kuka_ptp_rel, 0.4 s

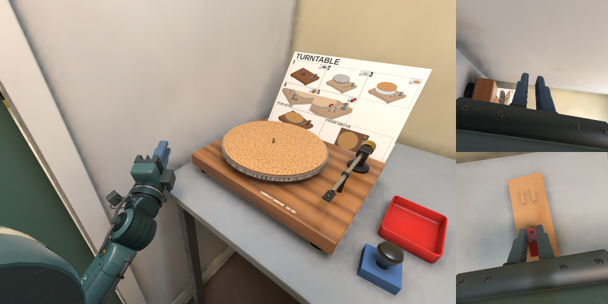R joints 96 102 -95 89 57 -88 -96, 282 -733 63, -6 -53 -85, -99 12 -1, 17. L joints -15 18 9 133 -44 -32 -31, 453 379 115, 91 37 21, -21 -3 98, 14. Torso joints 243. Base. Head 26 34. Camera 109 38 410, 75 36 -55, 43 -90 0

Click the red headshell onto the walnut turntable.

R: PTP_REL {A1 1.20, A2 1.81, A3 3.92, A4 9.12, A5 8.31, A6 -5.05, A7 -3.08}
R: GRIP(0.5)
L: PTP_REL {A1 0.02, A2 0.08, A3 -0.02, A4 0.05, A5 0.05, A6 -0.10, A7 -0.01}
